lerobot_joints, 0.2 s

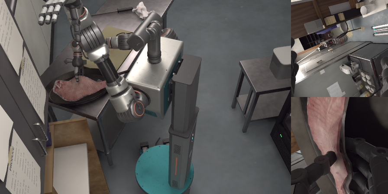R joints 58 19 -52 37 -86 87 -102, 654 -123 870, -21 64 -74, 23 -70 -68, 7, tips 0 -13 144, 23 9 146, 0 11 148, -23 7 146. L joints 146 -14 39 39 -144 -110 -10, 178 408 1787, -26 83 -50, -15 -55 -82, 126, tips 0 76 145, 23 -74 147, 0 -74 147, -23 -74 147. Torso joints 735. Base. Camera -362 1022 2362, 27 -59 -76, -93 -37 -5
{"right_j1.pos": 57.6, "right_j2.pos": 19.2, "right_j3.pos": -52.4, "right_j4.pos": 37.2, "right_j5.pos": -85.7, "right_j6.pos": 87.1, "right_j7.pos": -102.1, "right_grip.pos": 5, "right_thumb_x.pos": 0.0, "right_thumb_y.pos": -13.0, "right_thumb_z.pos": 144.2, "right_index_x.pos": 23.0, "right_index_y.pos": 9.2, "right_index_z.pos": 146.0, "right_middle_x.pos": 0.0, "right_middle_y.pos": 11.3, "right_middle_z.pos": 147.6, "right_ring_x.pos": -23.0, "right_ring_y.pos": 7.1, "right_ring_z.pos": 146.5, "left_j1.pos": 146.0, "left_j2.pos": -14.3, "left_j3.pos": 38.7, "left_j4.pos": 39.1, "left_j5.pos": -143.7, "left_j6.pos": -110.4, "left_j7.pos": -10.4, "left_grip.pos": 100, "left_thumb_x.pos": 0.0, "left_thumb_y.pos": 75.7, "left_thumb_z.pos": 144.9, "left_index_x.pos": 23.0, "left_index_y.pos": -74.1, "left_index_z.pos": 146.5, "left_middle_x.pos": 0.0, "left_middle_y.pos": -74.1, "left_middle_z.pos": 146.5, "left_ring_x.pos": -23.0, "left_ring_y.pos": -74.1, "left_ring_z.pos": 146.5, "t1.pos": 735.5, "forward.pos": 0.0, "left.pos": 0.0, "turn_left.pos": 0.0}

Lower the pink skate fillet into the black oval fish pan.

{"right_j1.pos": 57.5, "right_j2.pos": 19.1, "right_j3.pos": -53.6, "right_j4.pos": 37.7, "right_j5.pos": -87.2, "right_j6.pos": 85.8, "right_j7.pos": -101.4, "right_grip.pos": 0, "right_thumb_x.pos": 0.0, "right_thumb_y.pos": 1.6, "right_thumb_z.pos": 137.2, "right_index_x.pos": 23.0, "right_index_y.pos": 1.7, "right_index_z.pos": 143.3, "right_middle_x.pos": 0.0, "right_middle_y.pos": 0.3, "right_middle_z.pos": 143.3, "right_ring_x.pos": -23.0, "right_ring_y.pos": -0.8, "right_ring_z.pos": 142.9, "left_j1.pos": 146.0, "left_j2.pos": -14.3, "left_j3.pos": 38.7, "left_j4.pos": 39.1, "left_j5.pos": -143.7, "left_j6.pos": -110.4, "left_j7.pos": -10.4, "left_grip.pos": 100, "left_thumb_x.pos": 0.0, "left_thumb_y.pos": 75.7, "left_thumb_z.pos": 144.9, "left_index_x.pos": 23.0, "left_index_y.pos": -74.1, "left_index_z.pos": 146.5, "left_middle_x.pos": 0.0, "left_middle_y.pos": -74.1, "left_middle_z.pos": 146.5, "left_ring_x.pos": -23.0, "left_ring_y.pos": -74.1, "left_ring_z.pos": 146.5, "t1.pos": 735.5, "forward.pos": -0.1, "left.pos": 0.1, "turn_left.pos": 0.0}
